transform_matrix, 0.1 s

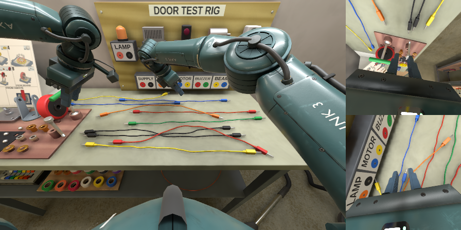R 596 -28 75, 28 -50 -82, -88 -48 0, 27. L 415 309 145, -1 57 -82, -100 0 1, 24. Base. Head 0 40. Camera 114 0 335, 77 0 -64, 0 -100 0
right matrix: 0.395 -0.876 0.276 0.596 -0.722 -0.482 -0.497 -0.028 0.569 -0.003 -0.823 0.075; gripper: 0.027
left matrix: -0.005 -1.000 -0.006 0.415 -0.822 0.001 0.570 0.309 -0.570 0.008 -0.822 0.145; gripper: 0.024
base: 0.000 0.000 0.000
head: -0.001 0.698

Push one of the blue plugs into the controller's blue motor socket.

right matrix: 0.395 -0.876 0.277 0.596 -0.722 -0.482 -0.497 -0.025 0.569 -0.003 -0.823 0.066
left matrix: -0.006 -1.000 -0.006 0.415 -0.822 0.001 0.570 0.308 -0.570 0.008 -0.822 0.145
head: -0.003 0.697
